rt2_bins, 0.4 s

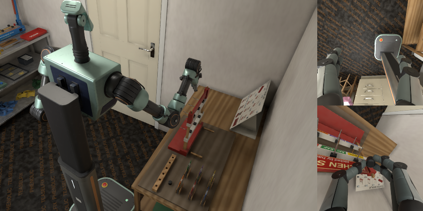R 606 -335 411, 43 3 -90, 70 61 36, 12, tips 0 -16 145, 12 14 146, -12 13 147. L 243 256 185, 0 4 -100, -5 -100 -4, 126, tips 0 75 145, 12 -74 147, -12 -74 147. Base. Camera -573 -780 1329, 65 38 -66, 55 -84 5

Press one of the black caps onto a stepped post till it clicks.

0 173 94 152 134 163 61 255 128 128 128 128 128 128 128 128 128 128 128 128 128 128 128 0 128 128 128 128 128 128 128 128 128 128 128 128
